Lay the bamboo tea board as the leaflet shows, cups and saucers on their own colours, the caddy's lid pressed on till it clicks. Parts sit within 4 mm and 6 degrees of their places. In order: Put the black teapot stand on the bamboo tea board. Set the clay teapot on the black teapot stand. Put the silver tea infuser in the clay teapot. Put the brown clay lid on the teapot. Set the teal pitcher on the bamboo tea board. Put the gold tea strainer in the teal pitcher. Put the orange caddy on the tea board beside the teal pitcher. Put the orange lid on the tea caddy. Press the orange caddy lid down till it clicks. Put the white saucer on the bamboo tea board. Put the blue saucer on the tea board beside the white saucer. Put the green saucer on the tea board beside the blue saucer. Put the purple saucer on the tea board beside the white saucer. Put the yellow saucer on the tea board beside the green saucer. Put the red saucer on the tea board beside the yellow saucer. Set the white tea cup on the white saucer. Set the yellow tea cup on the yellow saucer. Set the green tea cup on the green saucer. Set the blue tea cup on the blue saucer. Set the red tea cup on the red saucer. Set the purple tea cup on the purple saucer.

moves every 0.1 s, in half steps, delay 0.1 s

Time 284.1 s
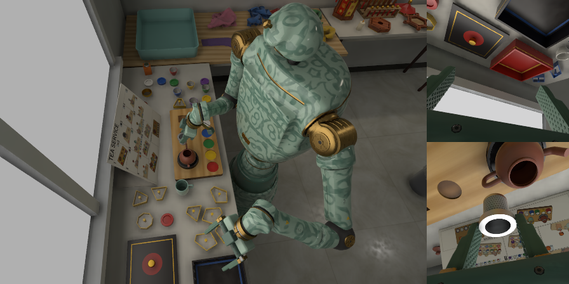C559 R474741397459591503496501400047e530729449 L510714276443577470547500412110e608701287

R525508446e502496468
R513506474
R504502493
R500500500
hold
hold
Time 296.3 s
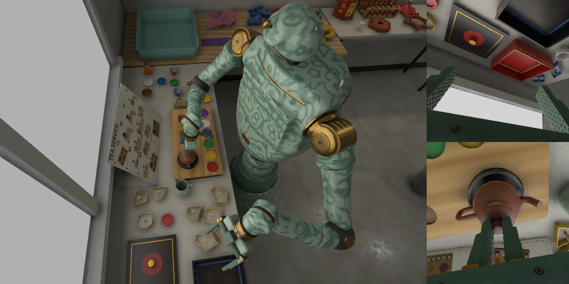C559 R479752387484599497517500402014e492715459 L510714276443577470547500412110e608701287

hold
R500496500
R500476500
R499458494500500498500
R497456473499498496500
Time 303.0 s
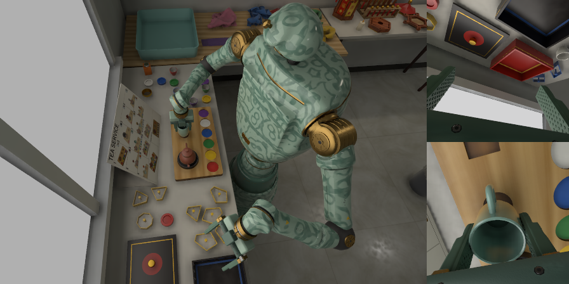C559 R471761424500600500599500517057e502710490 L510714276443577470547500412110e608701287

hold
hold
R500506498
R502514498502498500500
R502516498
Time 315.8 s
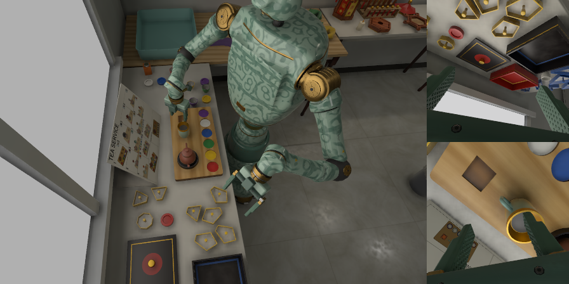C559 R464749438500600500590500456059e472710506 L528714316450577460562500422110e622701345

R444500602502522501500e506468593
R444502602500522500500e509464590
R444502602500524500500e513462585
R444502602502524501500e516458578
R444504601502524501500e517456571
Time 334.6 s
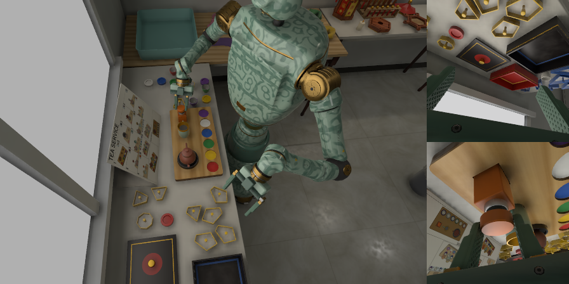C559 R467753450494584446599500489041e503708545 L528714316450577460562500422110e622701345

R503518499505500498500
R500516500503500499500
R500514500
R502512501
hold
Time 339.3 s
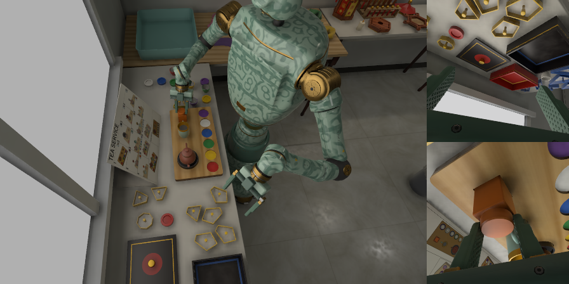C559 R467758449496592460599500489041e497711538 L528714316450577460562500422110e622701345

R501514498
R499518497
R499520497
hold
hold
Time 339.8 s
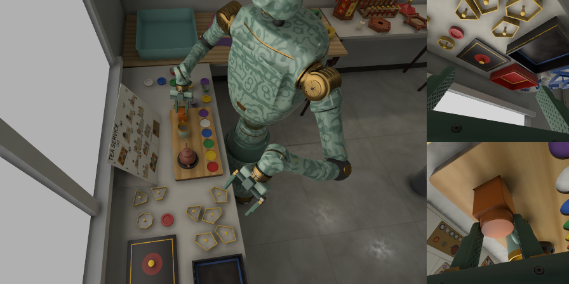C559 R468759449495591459599500489041e498712538 L528714317450577460562500422110e622701345

hold
R500510500
R500502500503500499511
R501500498
R499498497500500500500
R500498500
R501496503
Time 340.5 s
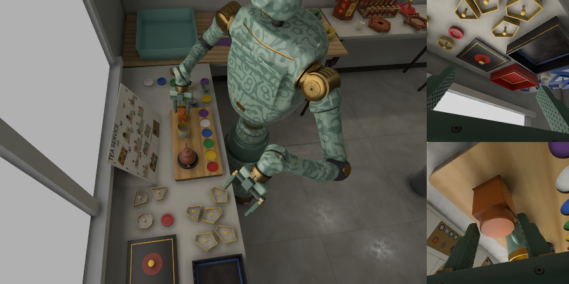C559 R467759449496592460599500489052e498712538 L528714316450577460562500422110e622701345

R500482500
R500466500503500499500
R501474503516500498500
R503492503529500497500
R501502503536500495500
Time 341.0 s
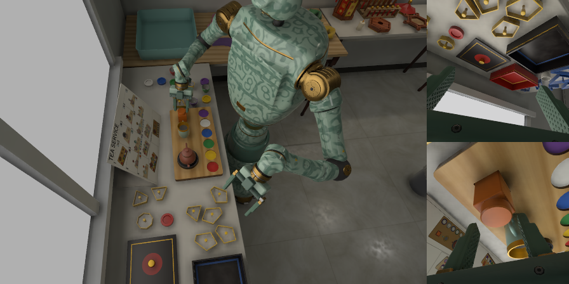C559 R468754449496594467599500489052e491711534 L528714316450577460562500422110e622701345

R500502504536500495460
R501502507536500495460
R501500507535500494460
R501498503523500496500
R500500500
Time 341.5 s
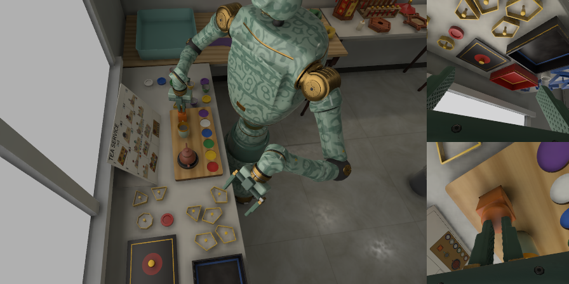C559 R468755451500600496599500488006e481711523 L528714316450577460562500422110e622701345

R499506502e508508497
R499512502
R502514501
R502516501
R502520501
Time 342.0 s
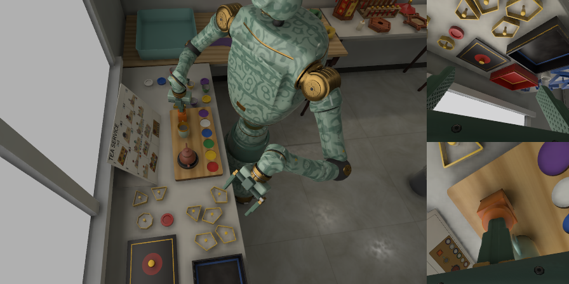C559 R468756451500600500599500488000e480712521 L528714316450577460562500422110e622701345

R502524501
R502526501
hold
R502526501
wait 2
R502512501
R502500501501500498540
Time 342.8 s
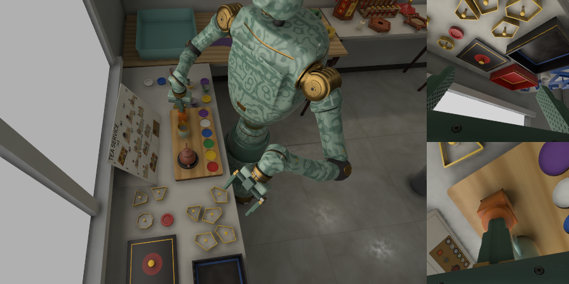C559 R467756451500600500599500488000e480712521 L529714316450577460562500422110e622701345

R498482506500500500540
R489468517497500501540
R469472539498500499536e491472537
R449486562e501470552
R437502576500502500500e508470559
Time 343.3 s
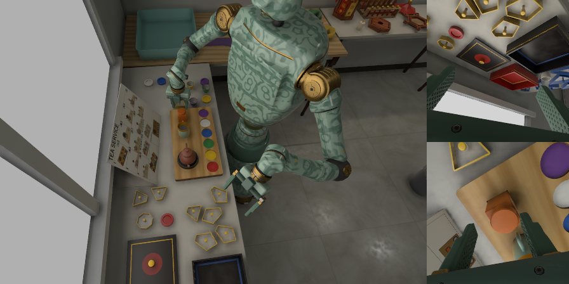C559 R464751455500600500599500488070e478708525 L528714316450577460562500422110e622701345

R436512580e513472559
R433518581502502501500e514474551
R434520579502502501500e515476543
R436522580e516480536
R436524580499504502500e514484529
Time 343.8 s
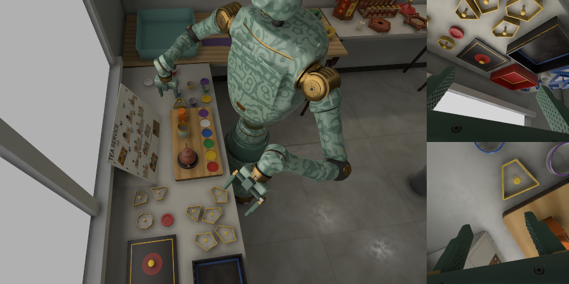C559 R447754475501600500599499487070e481701539 L528714316450577460562500422110e622701345

R436524580e513490522
R436526580e508494512
R436528580502502501500e505498504
R436528578
R437530576502502501500
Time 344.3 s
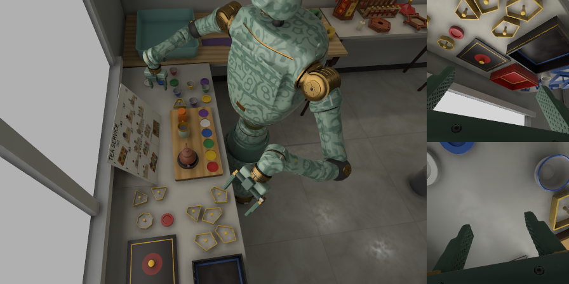C559 R430761496501600499599499484070e484698544 L528714316450577460562500422110e622701345

R437532576
R440532575501502503500
R445532568
R455528553500502500500
R469522535
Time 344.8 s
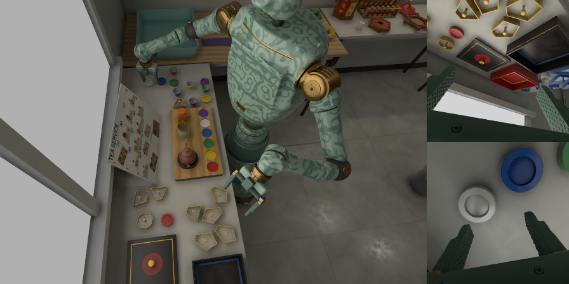C559 R413770518501600499598499483070e479698539 L528714316450577460562500422110e622701345

R485512516
hold
R500498500501500503500
hold
hold
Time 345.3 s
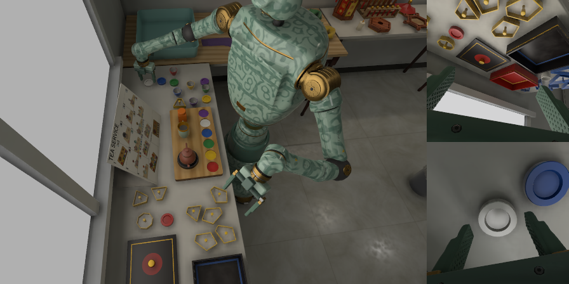C559 R410772521500600500598499482070e477699538 L528714316450577460562500422110e622701345

R501510498
R501518498
R501522498
R498518499
R500514500
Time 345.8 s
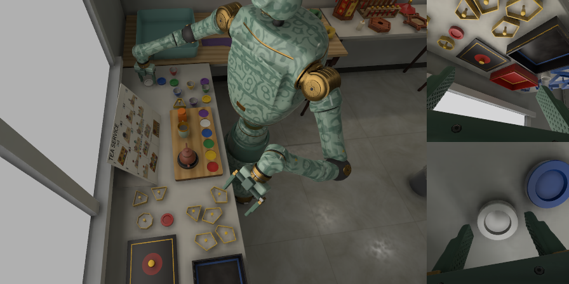C559 R409776521500600500598500482070e477700535 L528714316450577460562500422110e622701345

R502508501
R500504500
hold
hold
R500498500500500500476
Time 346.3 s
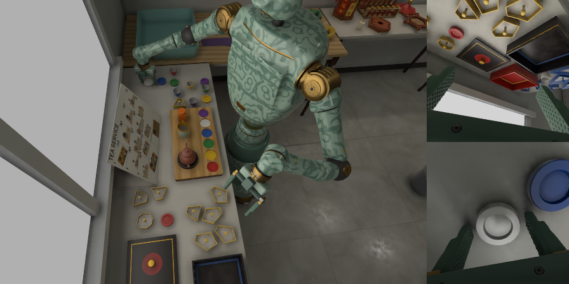C559 R409778521500600500598500482070e477701535 L528714316450577460562500422110e622701345

hold
hold
hold
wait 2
R509478495
R519458486500502500500
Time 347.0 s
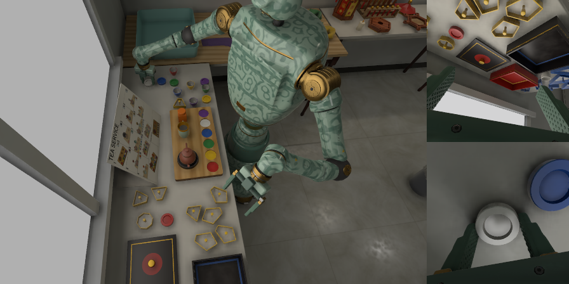C559 R409777520500600500598500482055e477701535 L528714316450577460562500422110e622701345

R542454465e530494538
R565460444500504500500
R581466433501504498500
R584470430499504497500
R584472430499504497500
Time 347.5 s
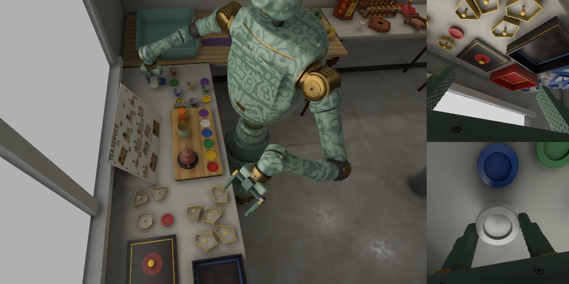C559 R426766506499600500598501479055e486698546 L528714316450577460562500422110e622701345

R584474430499506497500e520498515
R585474428e517504507
R585476428498504499500e510506502
R585476428500506500500e503506497
R587478429501506498500e498512488
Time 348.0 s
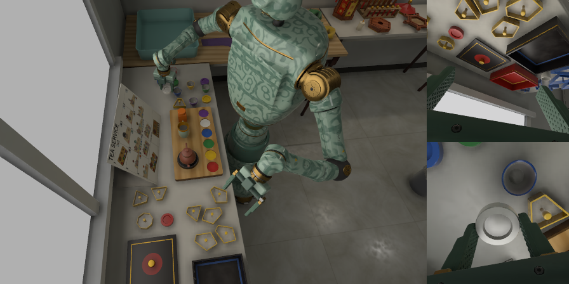C559 R446760490499600500597501475055e489698548 L528714316450577460562500422110e622701345

R585478428499504497500e495518481
R586480427499504497500e494524472
R586480427498504499500e493530463
R585482428500504500500e495536455
R585490428501506498500e498544445
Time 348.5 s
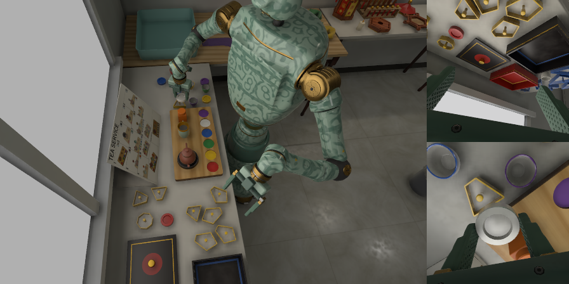C559 R468755471499600500596501471055e488703542 L528714316450577460562500422110e622701345

R583500428499506497500e508548437
R582520430498504499500e526554435
R580538435498504499500e541556437
R576550440500504500500e550552440
R567552445500504500500e551542447
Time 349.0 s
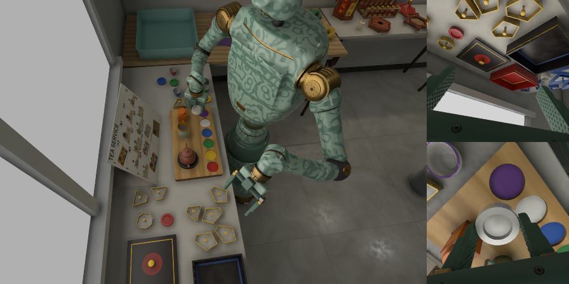C559 R489760453500600500594500467055e493716526 L528714316450577460562500422110e622701345

R552544456
R538532470498502499500
R519516486
hold
hold
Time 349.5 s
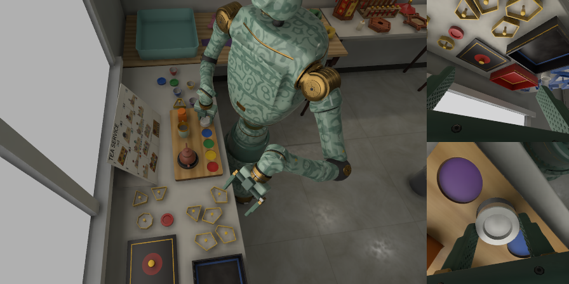C559 R500769445500600500594500465055e502723516 L528714316450577460562500422110e622701345

hold
R499508502
R499516504
R499520504
R499516502
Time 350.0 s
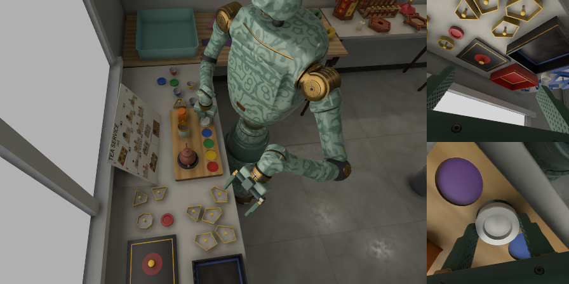C559 R499771445500600500594500465055e502723517 L528714316450577460562500422110e622701345

R500512500
R500508500
hold
hold
R500500500
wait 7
R500500500500500500511
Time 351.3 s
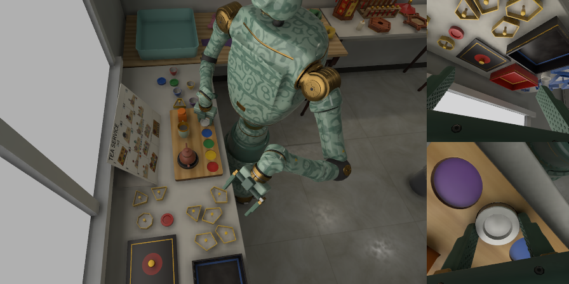C559 R499773445500600500594500465055e501723517 L528714316450577460562500422110e622701345

hold
hold
R499484502
R496462505
R483448521500494500500
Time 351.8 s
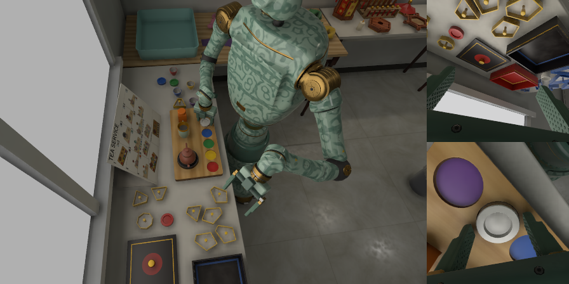C559 R499771445500600500594500465066e501723517 L528714316450577460562500422110e622701345

R462444545500488500504
R443452566500484500500
R433466576500482500500
R429482581500480500500e463436580
R428494583502478501500e476434581
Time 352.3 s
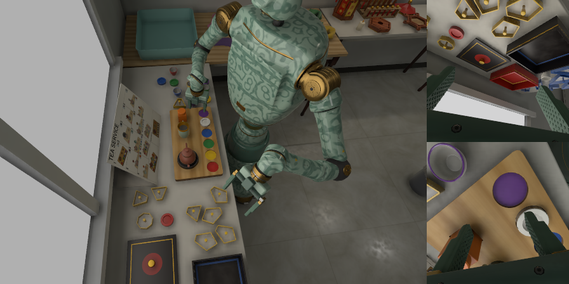C559 R486759460500600499597500477070e492715530 L528714316450577460562500422110e622701345

R427502585502478501500e482430577
R425506584500480500500e487426570
R425508584500480500500e490426563
R427508585502478501500e492428553
R427510585502478501500e495434545
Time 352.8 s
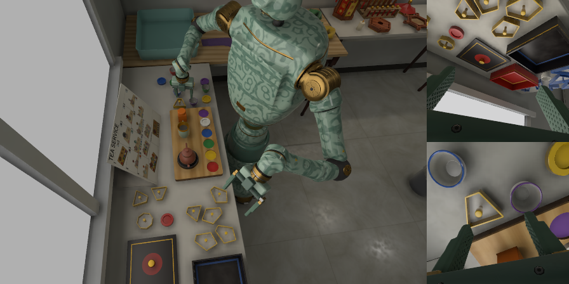C559 R465761484501600500600499498070e487692552 L528714316450577460562500422110e622701345

R427512585499480502500e499444534
R428514583499480502500e502456527
R428514583502478501500e501468518
R428518583502478501500e502480512
R430522584502478501500e502492505
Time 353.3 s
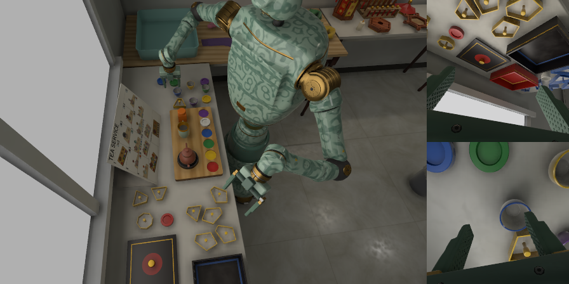C559 R448764504501600500599499515070e487682558 L528714316450577460562500422110e622701345

R430524582501480503500e501504498
R434528579499480502500e499514493
R445528566500484500500e494520487
R459524548502488501500
R476516527502492501500
